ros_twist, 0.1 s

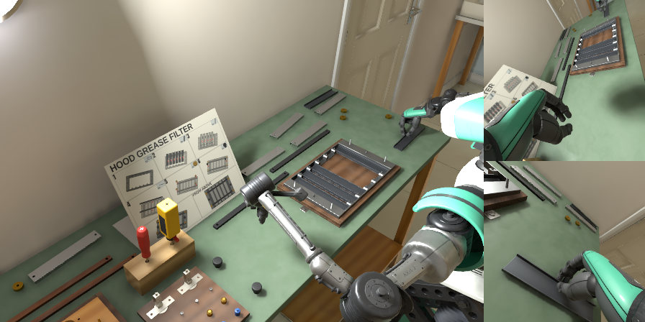R 449 -465 17, 0 0 -100, 100 2 0, 0, tips 15 39 125, 24 54 126, 7 54 126, -10 40 66, -21 40 59. L 471 405 155, 0 0 -100, -63 78 0, 8, tips 15 -35 124, 24 -58 125, 6 -59 125, -10 -40 66, -22 -39 59. Base. Camera -43 1034 991, 54 -57 -62, -72 -69 1

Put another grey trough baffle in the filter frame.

right_twist: {linear: {x: 0.001, y: 0.001, z: 0.022}, angular: {x: 0.00, y: 0.00, z: 0.00}}
right_gripper: {position: 0.000}
right_thumb: {thumb_x: 0.005, thumb_y: 0.039, thumb_z: -0.019}
right_index: {index_x: -0.004, index_y: -0.005, index_z: -0.010}
right_middle: {middle_x: -0.005, middle_y: -0.020, middle_z: -0.012}
right_ring: {ring_x: 0.000, ring_y: 0.000, ring_z: -0.015}
right_little: {little_x: -0.001, little_y: 0.000, little_z: -0.010}
left_twist: {linear: {x: 0.000, y: 0.000, z: 0.000}, angular: {x: 0.00, y: 0.00, z: 0.00}}
left_gripper: {position: 0.008}
left_thumb: {thumb_x: 0.000, thumb_y: 0.000, thumb_z: 0.000}
left_index: {index_x: 0.000, index_y: 0.000, index_z: 0.000}
left_middle: {middle_x: 0.000, middle_y: 0.000, middle_z: 0.000}
left_ring: {ring_x: 0.000, ring_y: 0.000, ring_z: 0.000}
left_little: {little_x: 0.000, little_y: 0.000, little_z: 0.000}
cmd_vel: {linear: {x: 0.000, y: 0.000}, angular: {z: 0.00}}
